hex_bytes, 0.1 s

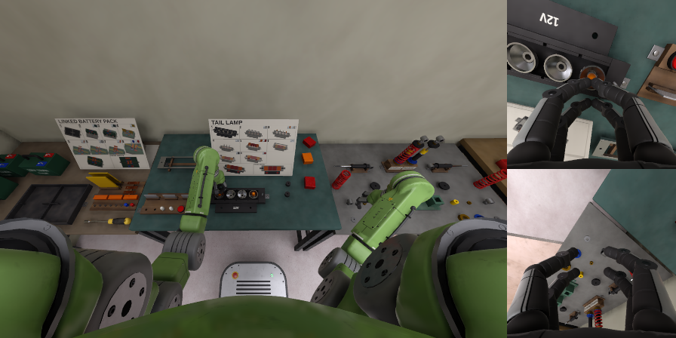R 473 693 254, 11 99 11, -63 -1 78, 37, tips 18 -27 147, 18 27 147, -18 27 147, -18 -27 147. L -174 764 382, -1 100 0, -96 -1 -27, 0, tips 19 6 147, 18 -7 147, -18 -6 147, -18 7 147. Base. Head 0 57. Camera 819, 0 84 54, 100 0 0

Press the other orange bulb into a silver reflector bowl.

800800800800800800B528008008008008008008008008008008008008067FF82A800800800FED8007E77FB8008207F28008277EE8007E07F5800800800800800
